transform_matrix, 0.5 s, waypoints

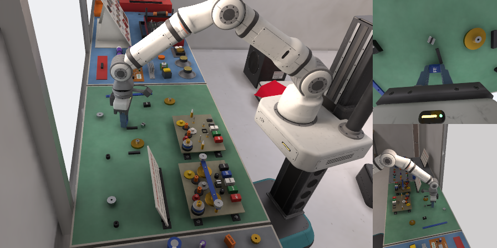R 678 -194 22, -1 0 -100, 39 92 0, 27. Base. Camera 852 659 730, -35 -69 -63, -92 37 10
matrix: -0.919 0.394 -0.012 0.678 0.394 0.919 0.001 -0.194 0.012 -0.004 -1.000 0.022; gripper: 0.027
base: 0.000 0.000 0.000

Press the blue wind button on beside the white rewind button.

matrix: -0.990 -0.138 -0.012 0.584 -0.138 0.990 0.001 -0.158 0.012 0.003 -1.000 0.079; gripper: 0.001
